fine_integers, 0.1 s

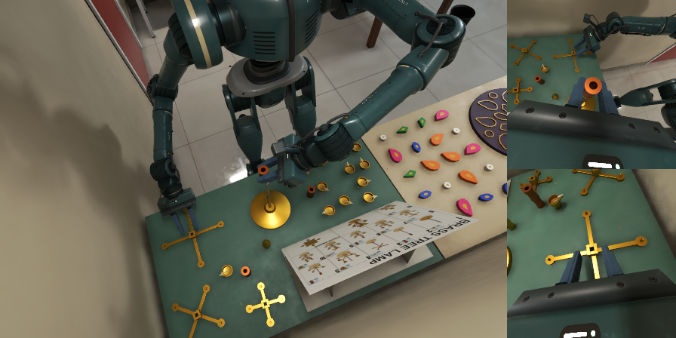R 367 -457 40, 73 -1 -68, -1 -100 0, 38. L 400 -188 290, -29 -67 -68, -91 41 -1, 25. Base. Camera 691 -263 913, -45 8 -89, 36 93 -9
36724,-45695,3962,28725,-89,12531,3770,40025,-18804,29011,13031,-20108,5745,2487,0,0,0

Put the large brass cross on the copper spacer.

38112,-45692,2788,28716,-105,12537,3770,40260,-18253,28766,13027,-20101,5726,0,-24,10,1
